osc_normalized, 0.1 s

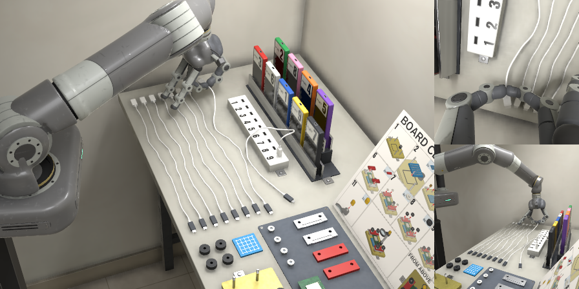R 478 558 49, 10 1 -99, -89 -44 -9, 0, tips 0 -12 158, 30 124 157, 0 7 161, -30 124 158. Base. Camera 361 -1024 1251, 7 74 -67, 100 -9 1

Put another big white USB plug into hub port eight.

[0.039, -0.059, 0.042, -0.043, -0.085, 0.058, 1.00, 0.000, 0.000, 0.000, 0.000, 0.000, 0.000, 0.000, 0.000, 0.000, 0.000, 0.000, 0.000, 0.000, 0.000, 0.000]
